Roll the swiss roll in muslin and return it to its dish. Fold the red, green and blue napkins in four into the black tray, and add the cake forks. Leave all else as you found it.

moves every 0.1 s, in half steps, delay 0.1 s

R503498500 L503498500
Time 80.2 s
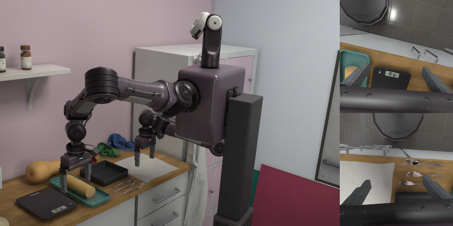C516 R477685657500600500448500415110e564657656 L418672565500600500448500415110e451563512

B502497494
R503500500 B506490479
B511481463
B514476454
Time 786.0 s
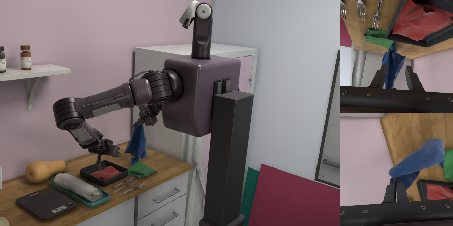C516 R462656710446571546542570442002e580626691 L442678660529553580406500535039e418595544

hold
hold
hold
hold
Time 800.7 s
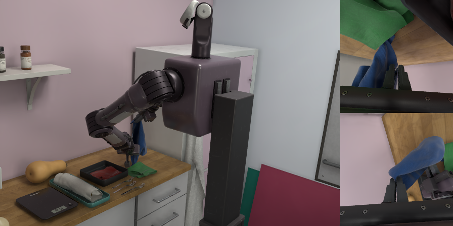C516 R461650705446571545542570442002e575632686 L456696706503557582400499504007e436617586

hold
L500496497500500500506
L500498497
hold
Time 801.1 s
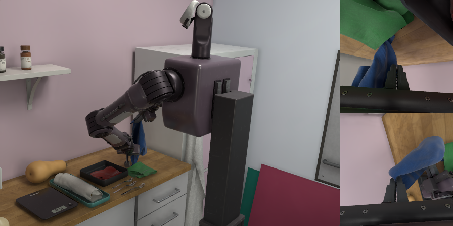C516 R461650705446571545542570442002e575632686 L456696706503557582400500504002e436617586

hold
hold
L500498497500500500497
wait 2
L500498497500500500504
L500498497500500500504
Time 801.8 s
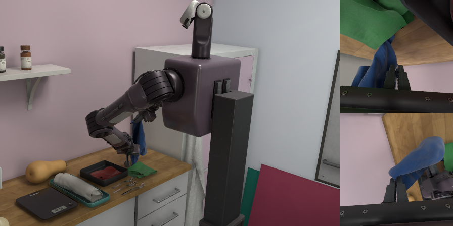C516 R461650705446571545542570442002e575632686 L456696706503558582400500504002e436617586

hold
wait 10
R502498499 L499496496
R504498502502500499500 L499494496500500503500
R507500507 L498492494499502506500
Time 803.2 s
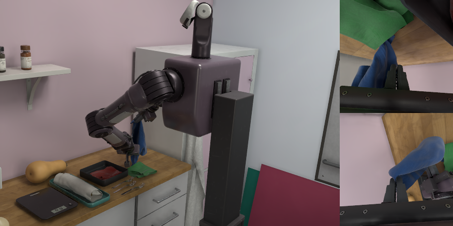C516 R461650706446570546542570442002e575632686 L455696706503558582400499504002e436617586

R510500510502500499500 L500490493497502507500
R511502516503500498500 L500486490496502508500
R512502521503502498500 L500484490495502511500
R513502522 L498482490496502512500
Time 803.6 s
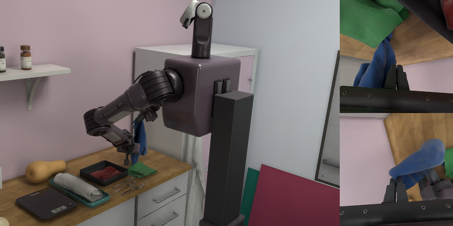C516 R463650709447570547542570443002e576631687 L455694705500560580400494505002e434615585

R516504523503502498500 L496482488495502513500
R517504525503502498500 L496480488495502513500
R516504526503502498500 L499480488493502515500
R516504526503502498500 L498480487493502515500e490478510
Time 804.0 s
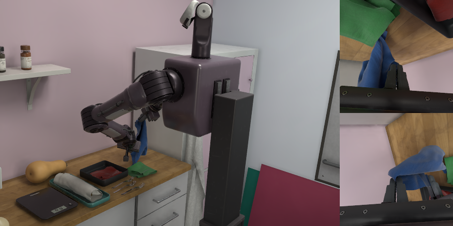C516 R466651715449570549542571443002e580628689 L455690703495563578402484507002e432612585

R514504524503504498500 L495480489494502516500
R514504524 L496480491494504516500
R513504522503502500500 L499480491493504515500
R512504521503504500500 L497480492493502515500
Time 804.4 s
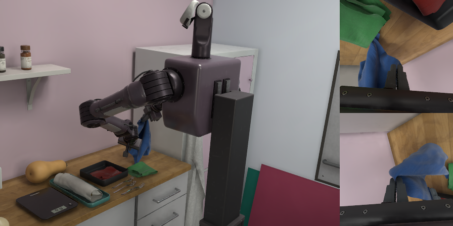C516 R469653722451570551542571443002e582626691 L454686701489566575404473511002e429607586

R511504516 L498482494493502515500
R509506513500504500500 L499484496493502515500
R506510513500504500500 L498482497494502516500
R505514511500506500500 L498482497494502516500
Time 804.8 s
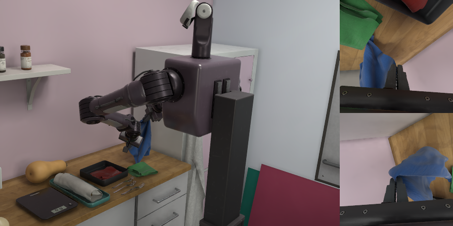C516 R471655726452570553540571443002e585623692 L453682700483568571408463514002e428604588

R506514513500506503500 L498482497493504517500
R508516511498508504500 L498480497491504519500
R508520511498508504500 L499480496492502520500
R507520510500508503500 L499480496492502520500
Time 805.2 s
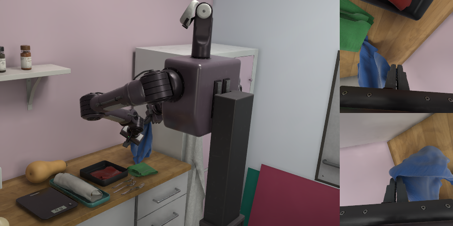C516 R473659729454570555536571439002e587621693 L453678700475569568415451519002e429602591

R507518510500508503500 L497482495492504520500e506484523
R507520510498510504500 L497482495491504519500
R507520510498510504500 L498482497493502517500
R506518508499508506500 L498482497493502517500
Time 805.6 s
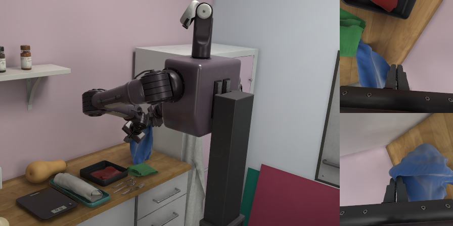C516 R474664732456569557530571436002e588620694 L452674700467569564423441524002e430599595

R505516507499506506500 L499486496493502515500
R503514505500506503500 L499488496495502513500
R503512505498506501500 L497490495495502511500
R504508502498504501500 L498492497497502507500
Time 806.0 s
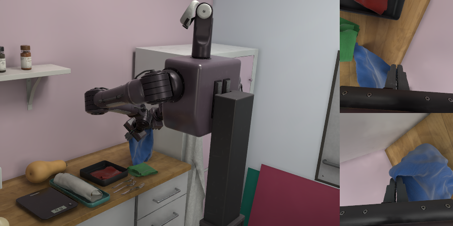C516 R475668734456569558524571434002e588620694 L452672700460568561431434529002e431598598

R503504500 L499494496499500506500
R502500499501502502500 L499496496500500503500
hold
L499498496
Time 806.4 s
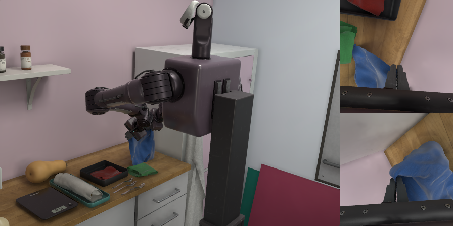C516 R475669735457569558522571433002e588620694 L452671700458568560433432530002e432598599

R500498497502500499500
hold
hold
R502498499
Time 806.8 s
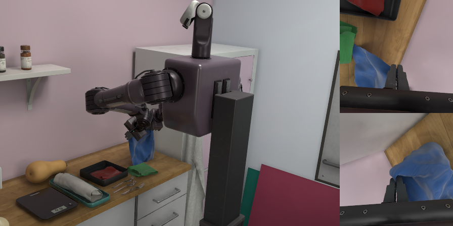C516 R475669735457569559522571433002e588620694 L452671700458568560433432530002e432598598

hold
hold
R497500500500502500500 L500498497500500503500
R493500500498502501500 L499496498498502504500
R487502502496502505500 L499494498497502507500
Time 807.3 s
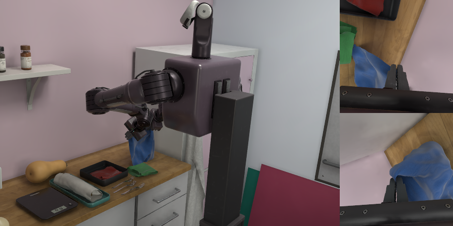C516 R475669735457569558522571433002e588620694 L452671700458568560433432530002e432598599

R482504503496504508500 L497492500497502510500
R479506505496506508500 L498492501495502511500
R477506506493506507500 L497492502496502512500
R476508504491506509500 L497492502495502513500
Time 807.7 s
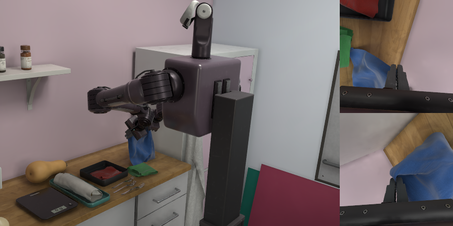C516 R470670736455569557516569429002e585623693 L451670701454567559439428534002e434598601

R476508504491508511500 L498492504495502513500
R478510503491508511500 L500492503495502511500
R482510503491508511500 L498492501497502510500
R488510501491508511500 L501492502497502507500
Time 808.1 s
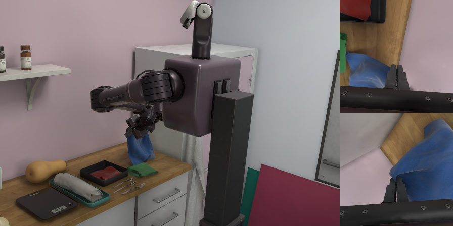C516 R465673738453570555507564424002e580627691 L450669702449565557446424537002e436598604

R493510500490508510500 L503492500499500506500
R498512497490508510500 L503494500500500503500
R501514494490508510500 L504494499
R505516494490510510500 L506494501
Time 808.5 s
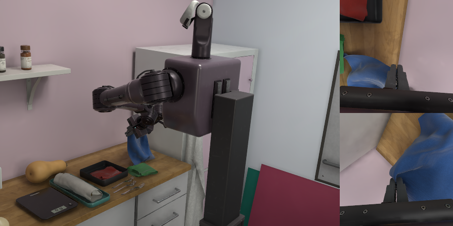C516 R464676738451570552497558419002e578629688 L451668703447564556449423538002e438598605

R506518491488510511500 L506494501
R507518493489510512500e503506490 L506494501
R509522491488510514500 L507496500
R508522490486510512500 L507496500
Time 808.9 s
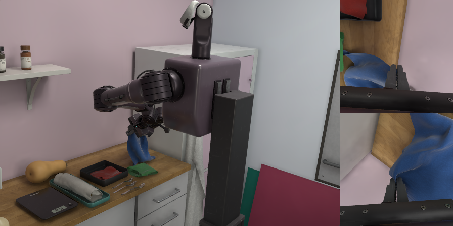C516 R465680737449570549486550414002e579631685 L452667704447564556449423538002e438598606

R509522489486510512500 L506496501
R512522489486510512500 L504494499
R512520489486510512500 L506494498
R509518489488510511500 L506496498
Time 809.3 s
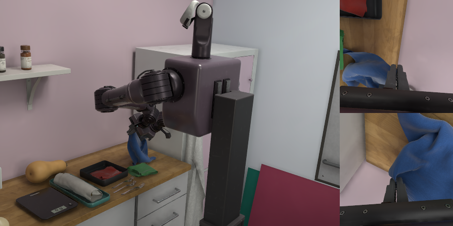C516 R467686735446570545475538411002e582633681 L453666705447564556449423538002e439598607

R511518488490510510500 L506496498
R511516485488508511500 L506496498
R512516482488508511500
R514518478487508509500 L503494498
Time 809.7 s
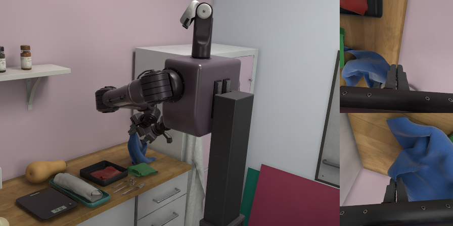C516 R469690733442570542466527410002e584635677 L454666706447564556449423539002e440598607

R513518474487508509500 L505494497
R515518472485510510500 L505496497
R515516470485510510500 L505496497e505494507
R515516470487508509500
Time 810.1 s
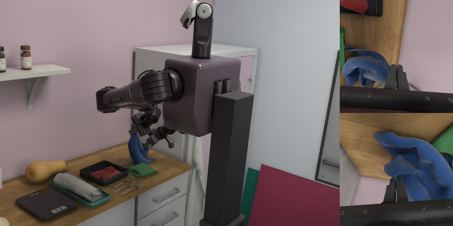C516 R472694727440570539458514410002e587636672 L455666706447564556449423539002e441599608

R514514471489506508500 L505494497
R510512473490506507500
R509510479492504506500
R509508484494502502500 L502496496
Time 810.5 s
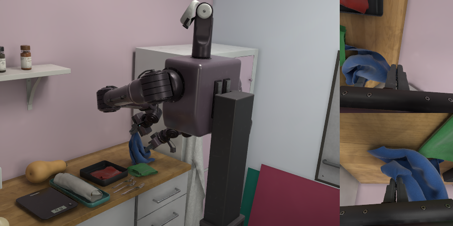C516 R475696722437569536453503412002e590637668 L456666706447564556449423539002e441598608

R505506487496502501500
hold
hold
hold
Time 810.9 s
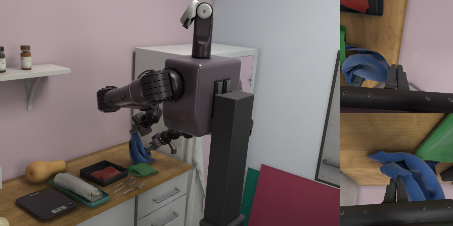C516 R476697720436569534452500412002e591637666 L456666706447564556449423539002e441598608

hold
R500502497502500499510
R500502497502500499509
hold
hold
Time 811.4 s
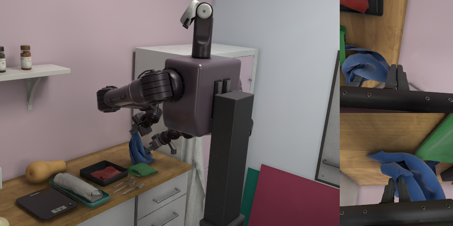C516 R476698720436569535452500412012e591637666 L456665706447563556449423538002e441598608

R499498498500500500511
hold
R500496497
hold
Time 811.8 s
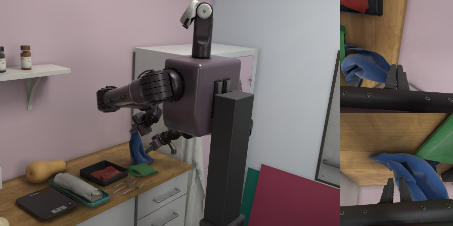C516 R476698720436569535452500412014e591637666 L456665706447564556449423538002e441598608

hold
hold
R499498496500500500511
hold
